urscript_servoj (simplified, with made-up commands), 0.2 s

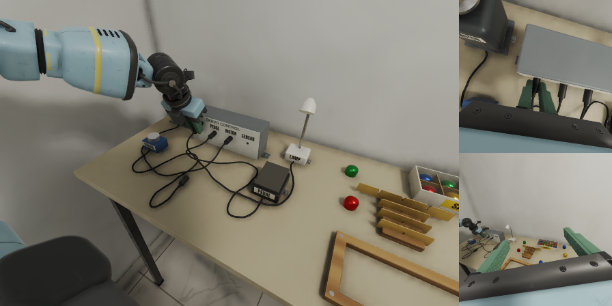R joints 20 70 86 142 -75 68 15, 324 -349 1229, 90 42 -7, 43 -89 18, 110. L joints -16 127 34 90 -78 48 30, 625 432 901, 41 2 -91, 5 -100 0, 14. Torso joints 328. Base. Head 33 38. Camera 212 46 1241, 66 42 -62, 54 -84 0
right: servoj([0.3535, 1.2286, 1.4966, 2.4770, -1.3104, 1.1924, 0.2554])
right: rq_move(0)
left: servoj([-0.2872, 2.2189, 0.5860, 1.5711, -1.3548, 0.8420, 0.5257])
left: rq_move(223)
set_torso([0.328])
set_base([0.000, 0.000, 0.0000])
set_head([0.5678, 0.6662])

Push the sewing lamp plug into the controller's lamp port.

left: servoj([-0.2850, 2.2176, 0.5842, 1.5739, -1.3556, 0.8444, 0.5274])
left: rq_move(201)
set_base([0.000, 0.000, 0.0003])
